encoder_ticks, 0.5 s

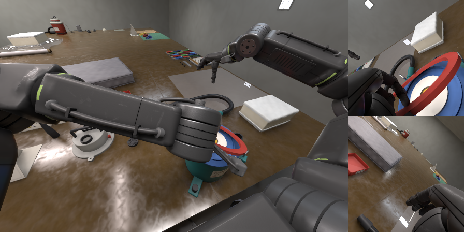R joints 139 74 -120 105 89 -54 21, 546 -346 353, 25 6 -97, 94 20 26, 81, tips 13 -10 103, 18 89 104, 3 90 105, -11 90 102, -24 88 86. L joints 115 -3 -87 120 68 -68 79, 283 -197 276, 10 -8 -99, -57 82 -12, 5, tips 16 -28 90, 18 -52 93, 6 -38 52, -8 -36 47, -18 -35 43. Torso joints 754. Base. Head -21 43. Camera 131 -33 569, 68 -26 -68, -36 -93 0
3627,2895,682,3246,3063,1435,2289,81,13,-10,103,18,89,104,3,90,105,-11,90,102,-24,88,86,3353,2014,1061,3413,2819,1277,2947,5,16,-28,90,18,-52,93,6,-38,52,-8,-36,47,-18,-35,43,754,0,0,2048,1806,2537

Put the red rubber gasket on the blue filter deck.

3627,2895,682,3245,3064,1434,2288,81,13,-10,103,18,89,104,3,89,105,-11,90,102,-24,88,86,3306,2030,985,3548,2474,1253,3176,0,16,-33,88,18,-40,83,6,-38,52,-8,-35,47,-18,-35,43,753,0,0,2048,1806,2537
